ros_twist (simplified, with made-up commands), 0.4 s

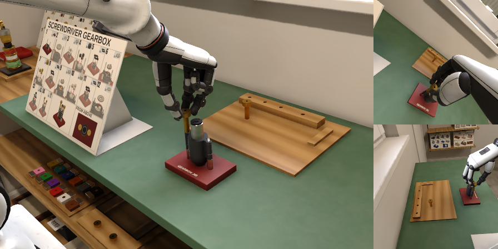R 524 -19 151, 0 1 -100, 100 1 0, 15, tips 22 49 176, 34 84 178, 9 87 178, -14 60 80, -31 59 72. Base. Camera -20 -633 566, 58 65 -49, 71 -70 -8

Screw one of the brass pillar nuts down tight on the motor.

twist: {linear: {x: 0.000, y: 0.001, z: 0.000}, angular: {x: 0.01, y: 0.00, z: -0.79}}
gripper: {position: 0.000}
thumb: {thumb_x: 0.000, thumb_y: 0.000, thumb_z: 0.000}
index: {index_x: 0.000, index_y: 0.000, index_z: 0.000}
middle: {middle_x: 0.000, middle_y: 0.000, middle_z: 0.000}
ring: {ring_x: 0.000, ring_y: 0.000, ring_z: 0.000}
little: {little_x: 0.000, little_y: 0.000, little_z: 0.000}
cmd_vel: {linear: {x: 0.000, y: 0.000}, angular: {z: 0.000}}
